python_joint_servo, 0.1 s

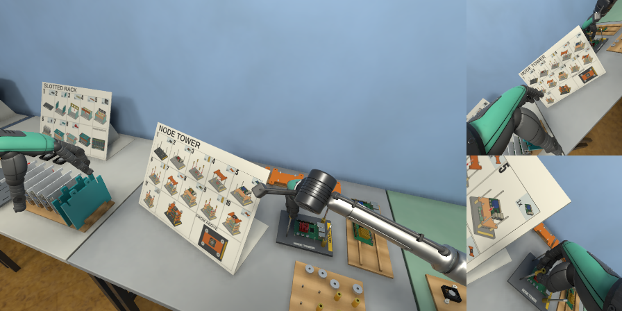R joints 49 38 -63 107 21 -80 62, 514 -118 130, 4 -6 -100, 100 -6 4, 3, tips 15 36 124, 24 54 125, 6 53 125, -10 42 57, -22 41 52. L joints 56 108 -51 122 109 -51 -14, 383 372 315, 0 0 -100, -88 47 0, 96, tips 15 12 123, 21 -106 124, 4 -106 125, -13 -107 122, -28 -104 102. Torso joints 339. Base. Head 5 34. Camera 107 8 611, 80 7 -59, 9 -100 0
right.servo_j([0.851, 0.669, -1.100, 1.862, 0.372, -1.395, 1.081])
right.gripper.move(0.003)
right.move_thumb(0.015, 0.036, 0.124)
right.move_index(0.024, 0.054, 0.125)
right.move_middle(0.006, 0.053, 0.125)
right.move_ring(-0.010, 0.042, 0.057)
right.move_little(-0.022, 0.041, 0.052)
left.servo_j([0.985, 1.888, -0.898, 2.136, 1.906, -0.898, -0.239])
left.gripper.move(0.096)
left.move_thumb(0.015, 0.012, 0.123)
left.move_index(0.021, -0.106, 0.124)
left.move_middle(0.004, -0.106, 0.125)
left.move_ring(-0.013, -0.107, 0.122)
left.move_little(-0.028, -0.104, 0.102)
torso.move(0.339)
base.move(0.000, 0.000, 0.000)
head.move(0.085, 0.595)

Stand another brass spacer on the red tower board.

right.servo_j([0.844, 0.666, -1.104, 1.853, 0.363, -1.383, 1.083])
right.gripper.move(0.000)
right.move_thumb(0.015, 0.044, 0.122)
right.move_index(0.023, 0.051, 0.124)
right.move_middle(0.006, 0.050, 0.124)
right.move_little(-0.021, 0.041, 0.052)
left.servo_j([0.985, 1.887, -0.897, 2.135, 1.905, -0.899, -0.239])
